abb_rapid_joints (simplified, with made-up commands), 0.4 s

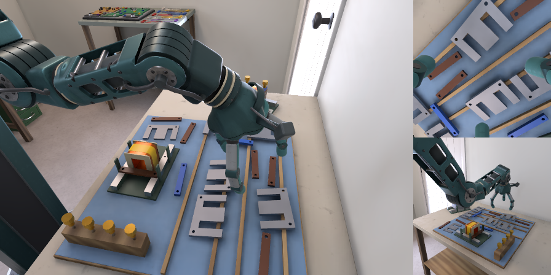R joints 1 29 79 23 -59 152, 650 39 130, 22 9 -97, -89 -39 -24, 106, tips 0 -64 153, 52 30 153, -52 30 153. Torso joints 737. Base. Camera 665 -288 455, -21 74 -64, 97 25 -3
MoveAbsJ [1.1,29.1,78.9,22.9,-59.1,152.5], v10, fine, tool0;
g_MoveTo 106.2;
Set_thumb [0.0,-63.9,152.5];
Set_index [52.2,30.1,152.8];
Set_middle [-52.0,30.0,152.5];
Set_torso [736.7];
Set_base [0.0,0.0,0.0];

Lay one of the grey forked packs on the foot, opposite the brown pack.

MoveAbsJ [-0.6,41.6,53.2,13.9,-37.2,162.6], v300, fine, tool0;
g_MoveTo 107.5;
Set_thumb [0.0,-62.1,152.5];
Set_index [53.9,30.7,152.6];
Set_middle [-53.4,31.4,152.4];
